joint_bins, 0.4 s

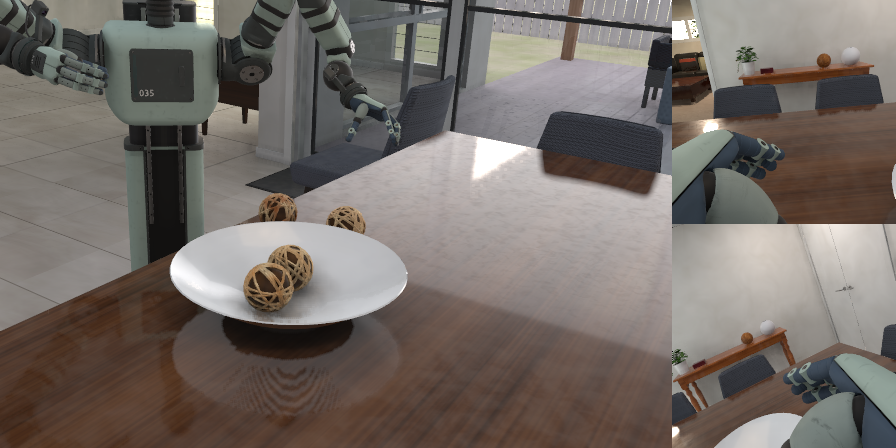R joints 141 39 25 93 -28 -18 20, 587 -102 407, -5 96 -29, 100 7 6, 81, tips 13 -10 103, 18 89 104, 3 90 105, -11 90 102. L joints 145 10 -69 141 -67 37 12, 405 442 239, 68 -22 -69, -42 -90 -13, 81, tips 13 10 103, 18 -89 104, 3 -89 105, -11 -90 102. Torso joints 676. Camera 1929 -2 669, -90 22 -37, 22 97 5

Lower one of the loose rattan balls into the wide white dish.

129 128 128 129 128 128 128 255 128 128 128 128 128 128 128 128 128 128 128 128 87 141 168 128 135 168 94 255 128 128 128 128 128 128 128 128 128 128 128 128 128
